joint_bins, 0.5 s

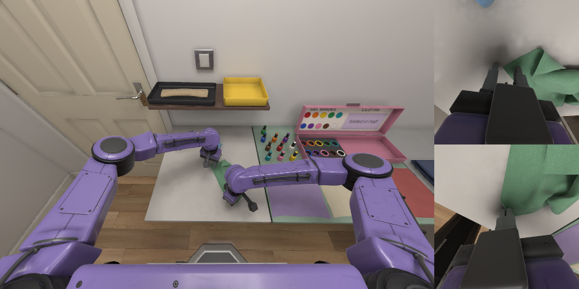R joints 80 35 73 121 -83 -89 67, 352 -70 28, 0 0 -100, 75 -67 0, 2. L joints 87 12 68 71 -62 -80 60, 544 30 19, -1 0 -100, -36 -93 0, 35. Torso joints 746. Base. Head 0 50. Camera 127 0 678, 64 0 -77, 0 -100 0

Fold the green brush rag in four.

128 128 128 128 128 128 127 0 126 126 127 125 128 130 126 96 128 128 128 128 128 128
